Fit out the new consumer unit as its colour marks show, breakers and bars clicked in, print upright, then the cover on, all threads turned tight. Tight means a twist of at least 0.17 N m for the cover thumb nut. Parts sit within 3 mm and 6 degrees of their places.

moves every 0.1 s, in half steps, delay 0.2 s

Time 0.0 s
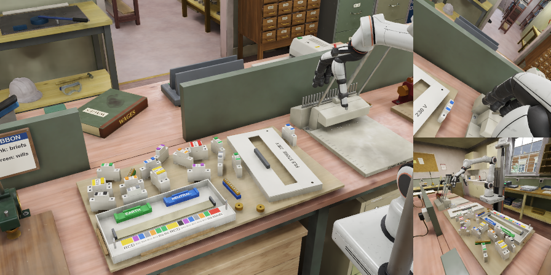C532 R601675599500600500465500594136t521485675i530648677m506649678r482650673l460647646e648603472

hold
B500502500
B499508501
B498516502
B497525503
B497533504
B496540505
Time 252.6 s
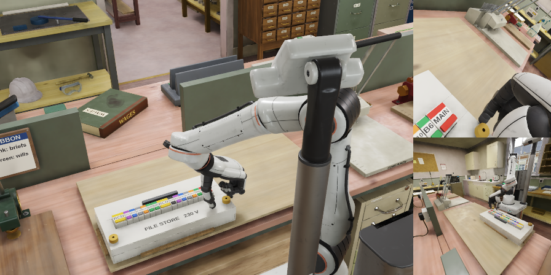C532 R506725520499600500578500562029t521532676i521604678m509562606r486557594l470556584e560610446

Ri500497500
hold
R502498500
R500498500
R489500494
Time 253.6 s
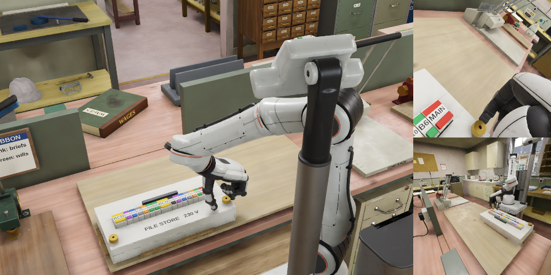C532 R506725517500600501579499562030t521532676i521605678m509562606r486557594l470556584e560610446

R475500474
R464500486i501493499
R460500504i502493499
R463498521i502494500
R479500534
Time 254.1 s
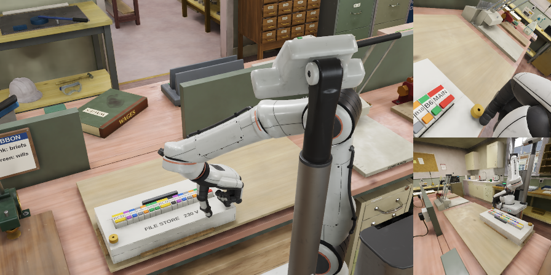C532 R500725511500600502579499561027t521532676i521599677m509562605r486557594l470556584e557610447

R496500540i500500501
R513500535i499503500
R527498528i499503500
R536498516i499505500
R538500502i499506500
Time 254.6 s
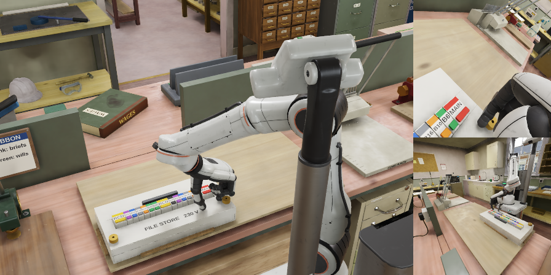C532 R499725520500600500578500562026t521532676i522597678m509562605r486557594l470556584e554610449

R537500487
R532498476i498502500
R524490483
R520480494
R511476504i500498500
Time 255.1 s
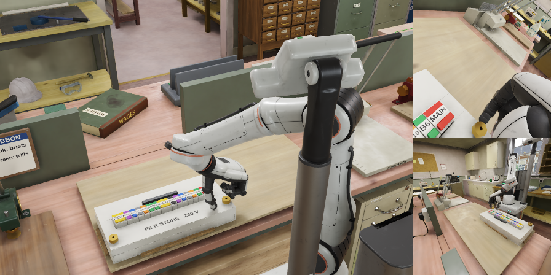C532 R507724518499600501578500562029t521532676i521604678m509562606r486557594l470556584e561610445

R506478509i500497500
R505488515
R504496519i500498500
R503498515
hold
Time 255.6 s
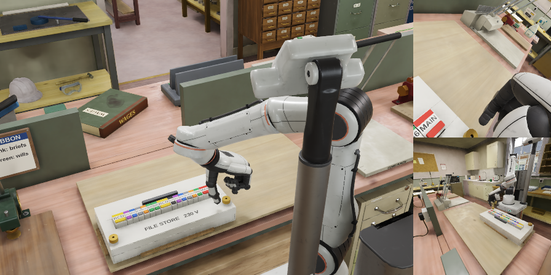C532 R509720520499600501579500562028t521532676i521602678m509562605r486557594l470556584e563610444

Ri500499500
R502500498
hold
hold
R495516495
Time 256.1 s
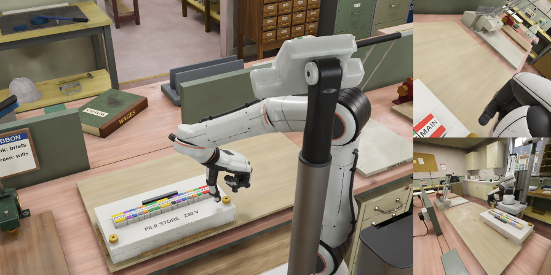C532 R509720521500600501579500562028t521532676i521602678m509562605r486557594l470556584e562610444

R490530490498502500500
R486526489
R486512487
R496504481
R505502475
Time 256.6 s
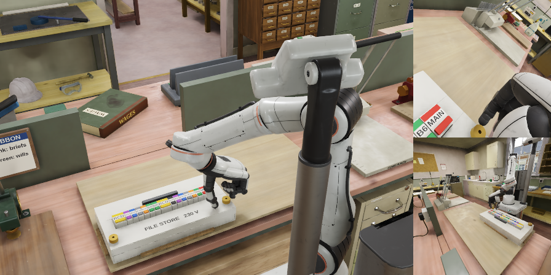C532 R506725519500600500579500561029t521532676i521602678m509562605r486557594l470556584e559610447

R502500472
R494500472i500496499
R485500474i501494499
R478498479
R471498490i501494499
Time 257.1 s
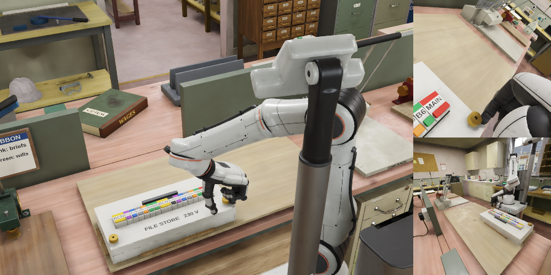C532 R505725512500600501579500561030t521532676i521604678m509562606r486557594l470556584e561610445

R470498496i501494500
R476488495
R491480492
R509474506i500502500
R525478528i499503500
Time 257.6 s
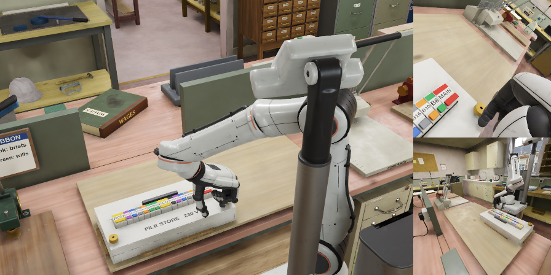C532 R499724510500600500579500561026t521532676i522598678m509562605r486557594l470556584e557610447

R544488554
R556496567
R540500545i500501500
R515498515
hold
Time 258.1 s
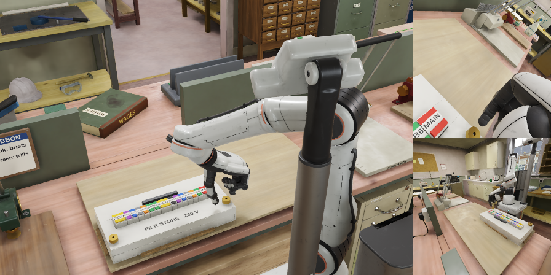C532 R509720521499600499579501561028t521532676i521600678m509562606r486557594l470556584e562610445

hold
R500514500502498500500t500502500i500498500
R500526500502498500500t500505500i500496500
R500524498i500496500
R500512500t500504500i499495500
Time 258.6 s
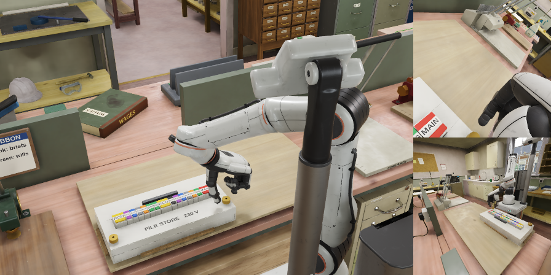C532 R509723521500600500579500562025t521534676i522599678m509562606r486557594l470556584e561610445

R502504500t500503500i499495500
Rt500503500i500495500
Rt500503500i500495500
Rt500504500i500495500
Rt500504500i500495500
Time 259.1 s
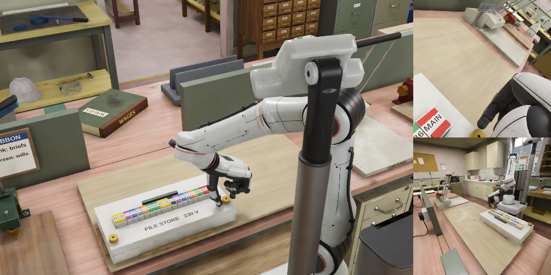C532 R509725521500600501579500562017t522539676i522593678m509562605r486557594l470556584e560610446

R502498500500510500500t500504500i501494500
R502498500500524500500t500504500i500497500
R500500500500540500500t500499500
R500500498500552500500t501512497i502486496m500500498r500500498l500500498
R502500498500558500500t502524492i504474490m500499495r500500496l501500496
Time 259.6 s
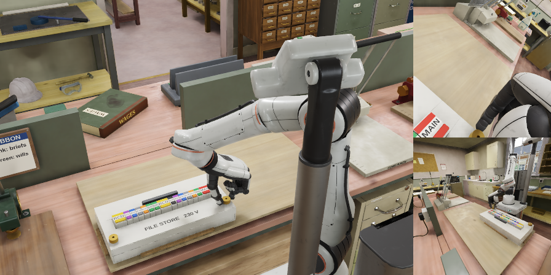C532 R509724521500600501586500552011t521543677i522588679m509562606r486557594l470556584e558610447

R502500498500560500500t503532488i506467486r500500496
R500500500498560500500m500500495r500500496l501501496
R500500500498560500500t504532489i505468487m500500495r500500496l501501496
R502500500500558500500t505531489m500500496r500500496
R502498498500558502500t508531489m500500496r500501496l500501497
